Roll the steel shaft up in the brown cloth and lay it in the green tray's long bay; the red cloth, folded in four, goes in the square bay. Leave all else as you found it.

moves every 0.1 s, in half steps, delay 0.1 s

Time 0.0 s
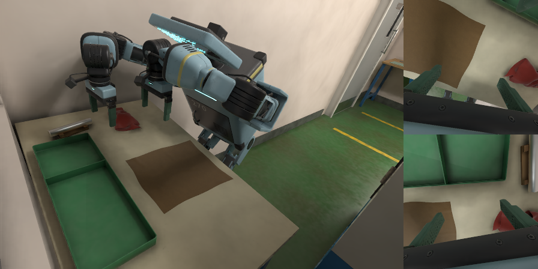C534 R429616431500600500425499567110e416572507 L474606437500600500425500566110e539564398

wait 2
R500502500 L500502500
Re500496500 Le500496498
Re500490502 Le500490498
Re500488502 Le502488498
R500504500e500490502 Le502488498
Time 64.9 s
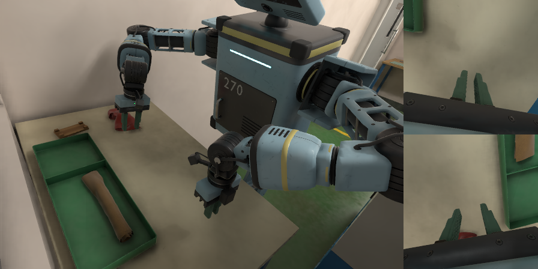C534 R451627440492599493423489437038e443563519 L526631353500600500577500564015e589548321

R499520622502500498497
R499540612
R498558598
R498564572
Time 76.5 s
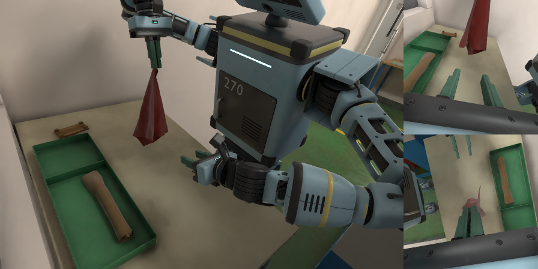C534 R476559418522594474423500437003e443535502 L505605379444537574580500560041e608571321

L429498516502530500500e391516505
L421496519502534500500e377512515
L421496521502534500497
L428500528502534500497e379524539
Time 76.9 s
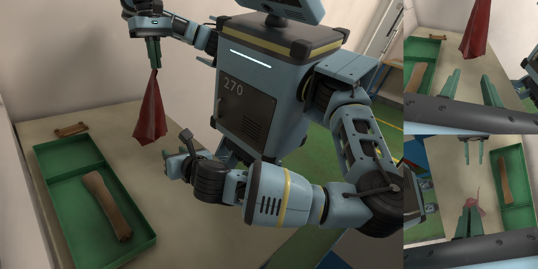C534 R476559418522594474423500437003e443535501 L492604382460536584590500543041e589573323

L442506537502534500500e391526548
L463514552500530500500
L482520565500524502500
L494524564500514500500
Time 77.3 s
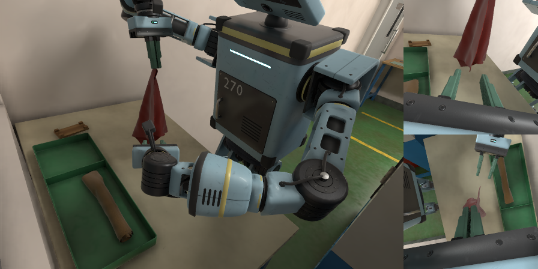C534 R476559418522594474423500437003e443535501 L479605391482535592598499519038e565578333

L495520554500506500462
L496514540
L498510526
L499504512
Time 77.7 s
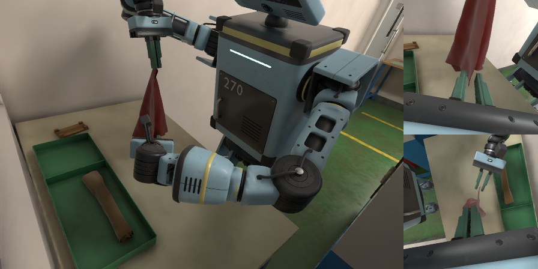C534 R476559418522594474423500437003e443535501 L478609403489534593599500512010e559582338

hold
hold
hold
hold
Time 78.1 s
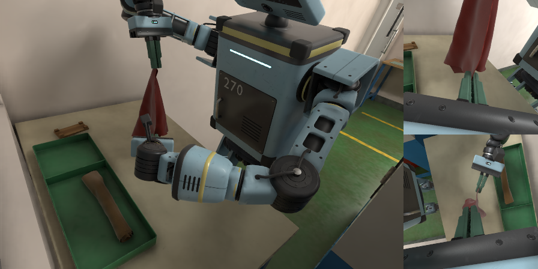C534 R476559418522594474423500437003e443535501 L478610404489534593599500512002e559582338

hold
hold
hold
R502502504 L506498496496498498500e507486490
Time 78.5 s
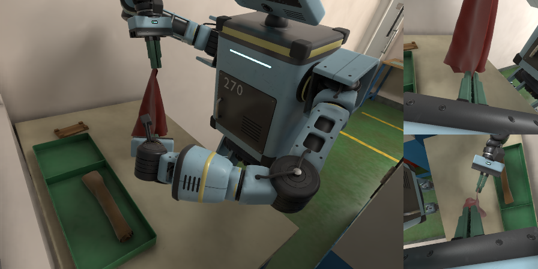C534 R476559418522594474423500437003e443535501 L478610404489534593599500512002e559582338

R502504508 L514496493490494495500e515476479
R503506514 L527492488482492493500e528462470
R503510518500502500500 L539490482475490488500
R505514522 L547484477465486486500
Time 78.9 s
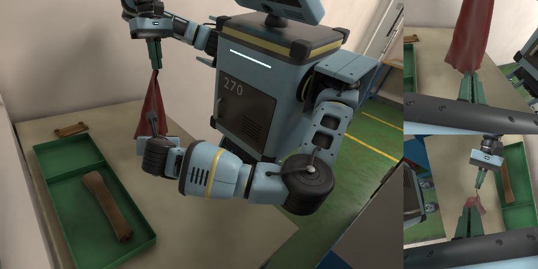C534 R476560420522594474423500437003e443536503 L482609402486544589599497517002e562577334

R504520526 L556482473459482484500
R506524528 L560476474457482481500
R508528527 L560472476457482479500e527390480
R511530523 L557470477455482479500
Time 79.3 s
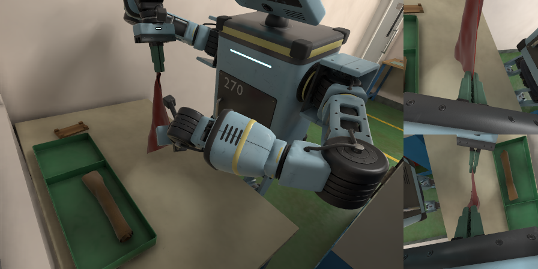C534 R478565426522594473422500437003e443538509 L494604397483571569595492532002e572559326

R511532519e501510522 L555466481455482479500
R513534517e503508520 L553462483455482479500
R515538515 L553462485455482479500
R517542511 L549462489455480481500
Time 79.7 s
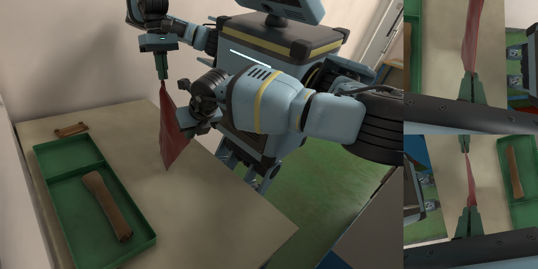C534 R481573430522594473422500437003e443542515 L508595392488593535587493549002e575531328

R516544507 L543464491457482481500
R510548501 L533478488463484482500
R502554492 L519498487469486486500
R487560483 L499520482479490491500e468478526
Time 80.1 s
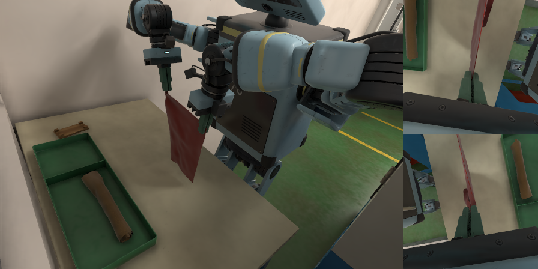C534 R484584430522594473422500437003e442547515 L515591390497600506579499561002e570517335

R473564474e497526490 L481538475486494493500
R460566466 L464552466
R450564459 L452560459
R447566457 L447568455
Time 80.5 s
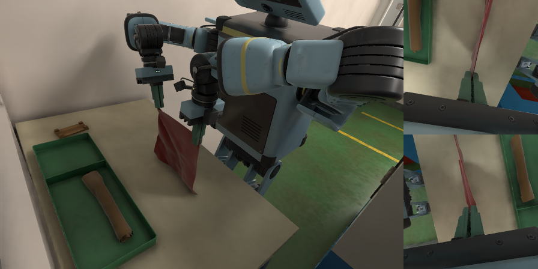C534 R478597424522594473422501437003e442551513 L509599385500600500578500563002e565518337

R443562456 L445564455
R443562456 L445564457
R443566456 L447566457e470544504
R446566459500502502500e500524466 L448568457e469544508
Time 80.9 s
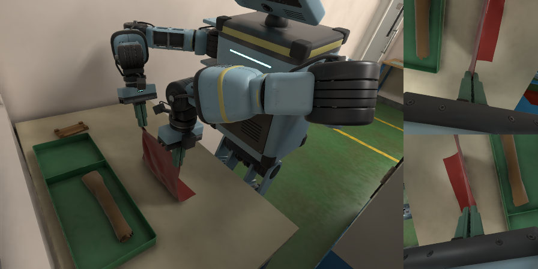C534 R466611415523594474422501437003e441559507 L498613375500600500577500563002e559529336

R448564459e502522464 L450568459
R454558465 L456560465
R464550474 L464550472
R473532480 L475536478
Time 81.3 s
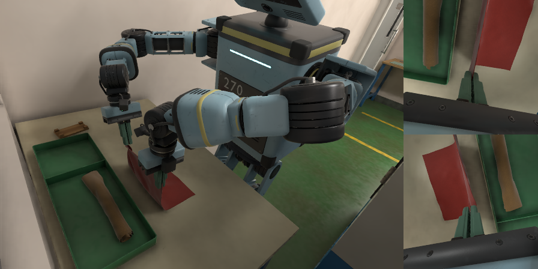C534 R456624407522594473422501437003e442564499 L488626367500600500578500563002e552539338

R483520487 L485524487
R490510495 L492512494
R496504500
hold
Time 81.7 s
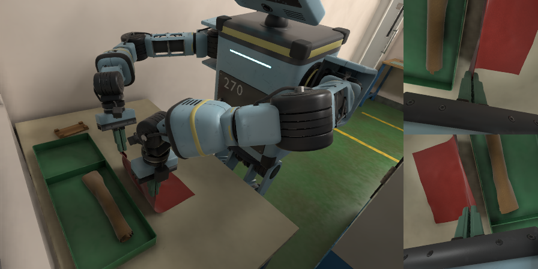C534 R453628405522594473422500437003e442567496 L485631365500600500578500563002e550544339

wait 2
R508506504 L512504505
R519512511502496500500 L523510511500498500500
R531520520502494500500 L539516522500496500500
R538528526500494502500 L550522531500494498500e510492493
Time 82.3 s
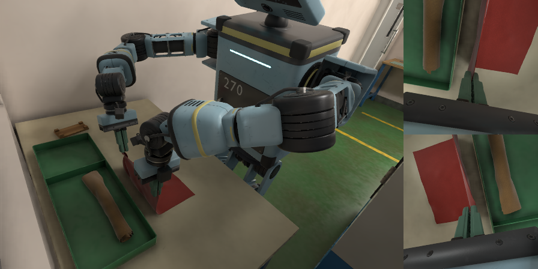C534 R455629406522594474423500436003e442568497 L487632366499600500577500564002e551544338

R542534533500494502500 L554528539500494498500e506494496
R542536539500494500500 L553532543500494500500e502502498
R540540540500494500500 L551534545500494500500
R540542538502494500500 L549536545500494498500
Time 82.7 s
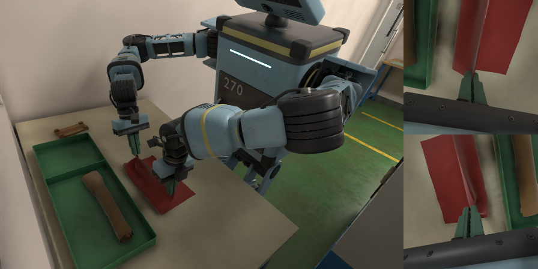C534 R464636412523594474426500433003e443571502 L498638374499600500574500567002e553543337

R538544538502494500500e505512522 L547540545500494498500
R534546536500494500510 L544542543500494500510
R528538532500496500505 L538536536500496500506
R525530526500498500511 L530528530500498498512
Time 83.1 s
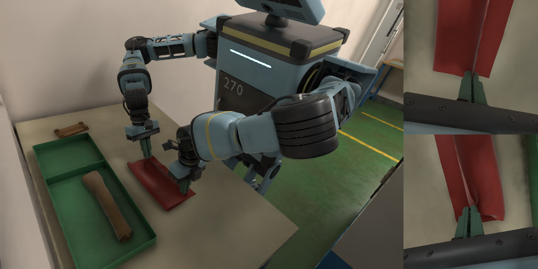C534 R473647421524594476429500430013e444575508 L509647384500600500571500570011e551548338

R517516517 L519514519500498500500
R511506513500500500523 L513506511500500500523
R508500508 L510500507e498494502
R506496506500500500505 L510496507500500500504e498490502
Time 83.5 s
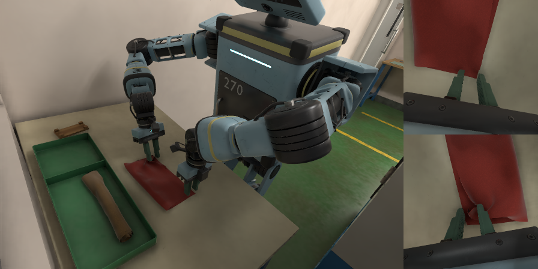C534 R476650425524594476429500429031e445576510 L513650388500600499571500571031e550550338

R504480506 L506480504
R502464502502500500503 L506464496500500500503
R503454490504510500500 L513450479
R510452475506522500500 L526448460500502498500
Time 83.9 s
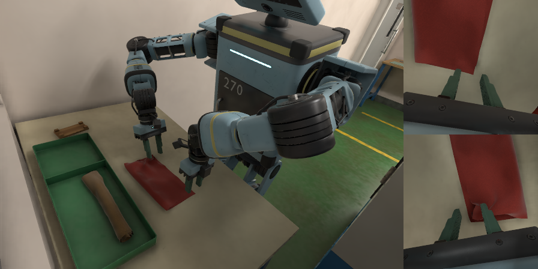C534 R477644426524594476429500430039e444574510 L515644388500600499571501571038e553544337

R521466453510538501500 L544456433502504500500e585478449
R530484436512552501505 L557470411502506500500e616498437
R537494426514558503500 L566478398500506500500e636514440
R537494424516562503500 L568476396498506500500e643514454
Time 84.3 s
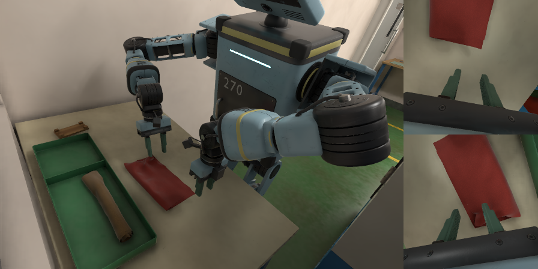C534 R481639417517596477413504451044e443574500 L524636375500600500573500569038e569541327

R537496426516562503500 L570480398498506498500e644516469
R536496428516562503505 L566480398498506500500e639520482
R538498430514562501500 L564480404500506500500
R540504432514562501500e544508400 L557484415500506498500
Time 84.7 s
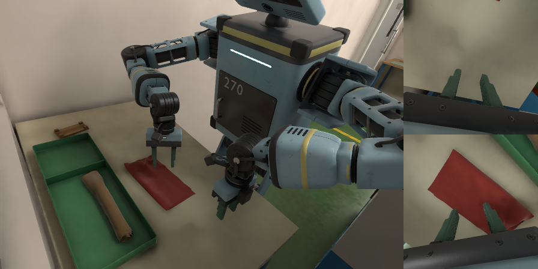C534 R489637400505598483400505496049e448576476 L539631352499600500576500565038e601545320

R542508434514562503500 L538486442
R546518439516562503504 L520494469498502500500
R543530448514562503500 L507498486e514510503
R536534460512558503500
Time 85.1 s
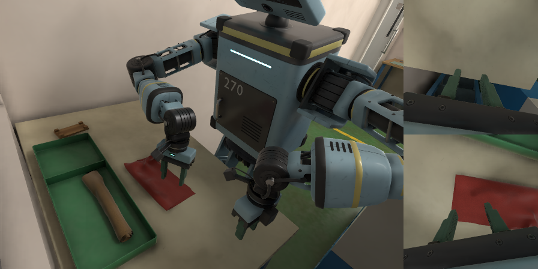C534 R498640386498600495409501542053e460579455 L548629339500600500578500563038e617546321

R521534477510544501500
R509530490508528500500
R502516498502514500500
hold
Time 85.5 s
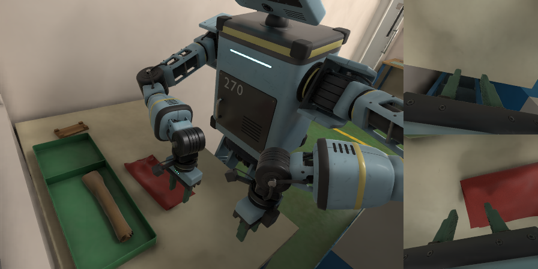C534 R503647380497600504429495570053e470583446 L548629338500600500578500563038e618547321

R500500500
R498500500500500500500
R498502500500500500503
R496510508
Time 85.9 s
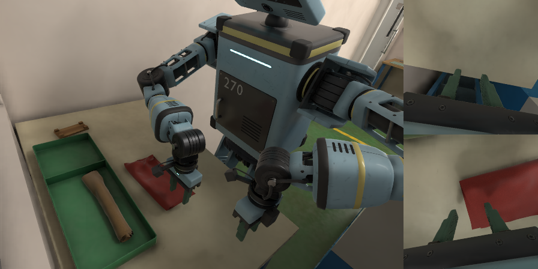C534 R503647380497600504430495572053e470584446 L548628338500600500578500563038e618547321

R491518513500498502500
R491524515
R493526512
R496522508
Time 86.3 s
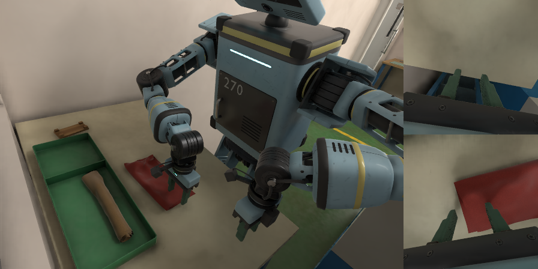C534 R502652382496600504430495571056e469586448 L548628338500600500578500563038e618547321

R498514502
hold
hold
R500504500
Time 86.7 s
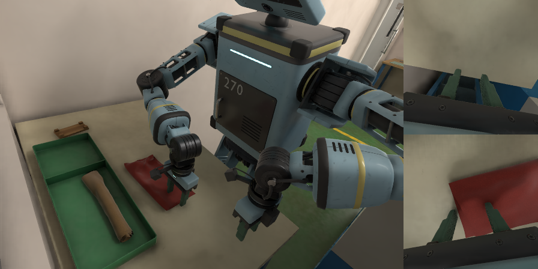C534 R502654383496600503430495571056e469587449 L548628339500600500578500563038e618547321

hold
R500504500500500500496
R498504502
R496504502502500500486
R494504506502500502500 L500500500
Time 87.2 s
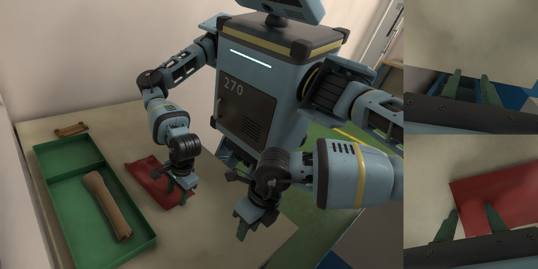C534 R502654383497600503430496571046e469587449 L548629338500600500578500563038e618547321

R489504509500500502490
R487504511
R489504511502500500490
R489504509e492494506
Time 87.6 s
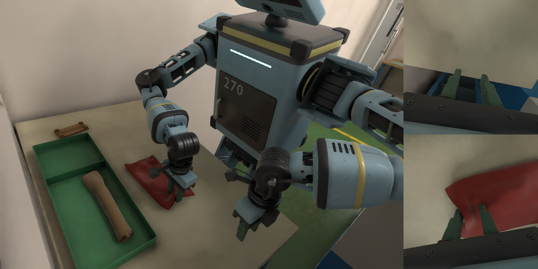C534 R500654385496600503430495571026e467587451 L548629339500600500578500563038e618547321

R492504508500500500490
R491504510500500500490
R491506510500500500494
R491506510500500500494
